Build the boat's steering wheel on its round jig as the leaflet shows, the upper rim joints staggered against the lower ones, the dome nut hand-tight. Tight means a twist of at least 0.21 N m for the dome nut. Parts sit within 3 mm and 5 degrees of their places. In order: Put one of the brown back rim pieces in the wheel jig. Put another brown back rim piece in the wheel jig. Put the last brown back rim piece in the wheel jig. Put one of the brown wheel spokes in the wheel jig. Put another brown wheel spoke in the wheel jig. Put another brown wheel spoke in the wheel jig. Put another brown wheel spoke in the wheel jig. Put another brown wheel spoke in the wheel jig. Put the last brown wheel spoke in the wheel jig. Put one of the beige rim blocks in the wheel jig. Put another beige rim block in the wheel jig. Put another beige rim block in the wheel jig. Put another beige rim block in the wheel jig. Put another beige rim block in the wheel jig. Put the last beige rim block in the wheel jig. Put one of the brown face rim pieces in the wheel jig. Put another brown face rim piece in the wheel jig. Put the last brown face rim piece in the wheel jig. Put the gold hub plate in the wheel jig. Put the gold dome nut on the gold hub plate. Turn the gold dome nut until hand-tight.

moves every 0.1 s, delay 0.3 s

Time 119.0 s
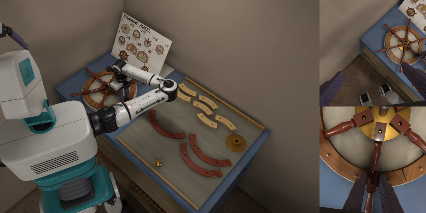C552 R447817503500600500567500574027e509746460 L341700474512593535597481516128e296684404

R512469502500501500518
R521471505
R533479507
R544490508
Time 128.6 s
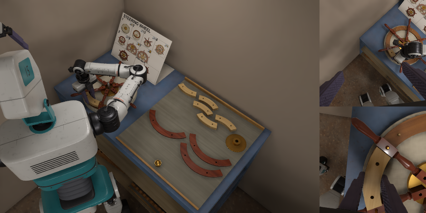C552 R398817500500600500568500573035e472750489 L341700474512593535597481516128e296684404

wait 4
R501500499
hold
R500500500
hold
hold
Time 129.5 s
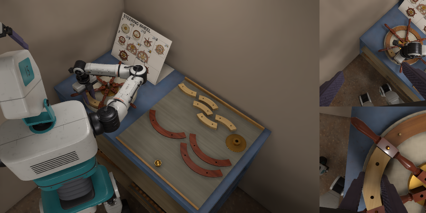C552 R398817500500600500568500574035e472751489 L341700474512593535597481516128e296684404

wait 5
R500500500500500500515
R500500500500500500511
hold
hold
hold
hold
R500497500
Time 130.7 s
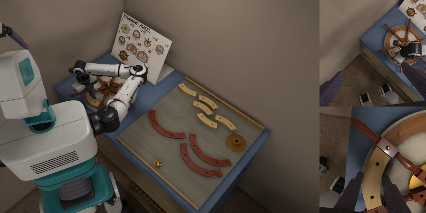C552 R398817500500600500568500574050e472751489 L341700474512593535597481516128e296684404

R500492500
R502483500
R506472501
R513468504
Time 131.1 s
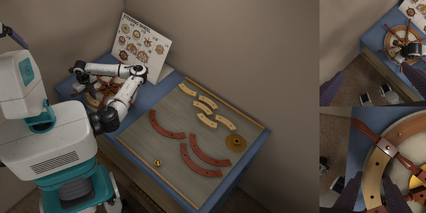C552 R398816500500600500568500574046e472750489 L341700474512593535597481516128e296684404

R523471506
R536480508
R547491510
R556497510
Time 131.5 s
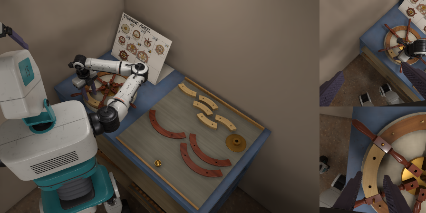C552 R402805501500600500568500574046e477745488 L341700474512593535597481516128e296684404

R562499509
R565500507
R566501505
R566500502
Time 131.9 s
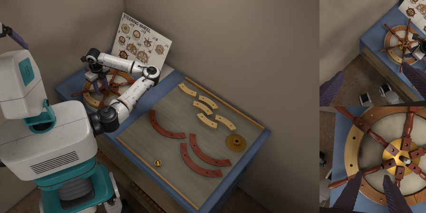C552 R424801505500600500568500574046e495744475 L341700474513593535597481516128e296684404

R566500500
R566500498
R566500496
R565500493e517499459
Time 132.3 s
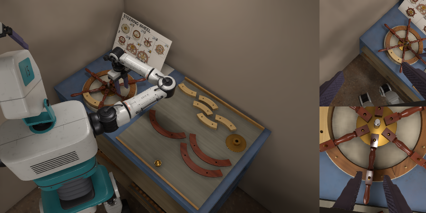C552 R453801507500600500568500574046e511743456 L341700474513593535597481516128e296684404

R565500491e514501461
R565500488e510500462
R564500486e508500464
R563500483
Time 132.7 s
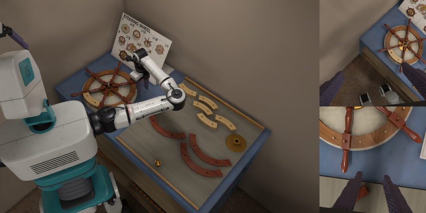C552 R482801505500600500568500574046e519742437 L341700474513593535597481516128e297684404

R563500481
R563500479
R562500477
R560501474e500501478
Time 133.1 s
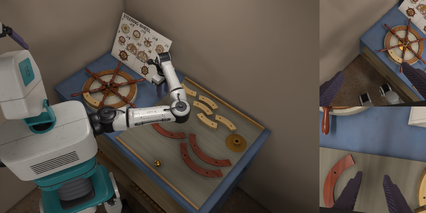C552 R510801498500600500568500574046e521741422 L341700474512593535597481516128e296684404

R559502471e500503483
R557506470
R554513470
R546519472
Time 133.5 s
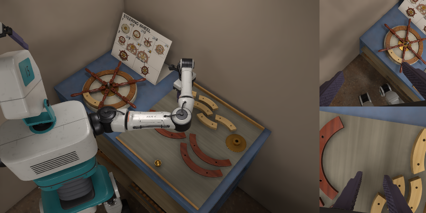C552 R537801487500600500568500573046e522741413 L341700474513593535597481516128e296684404

R537522476
R527520482e500507496
R517514489
R509508494
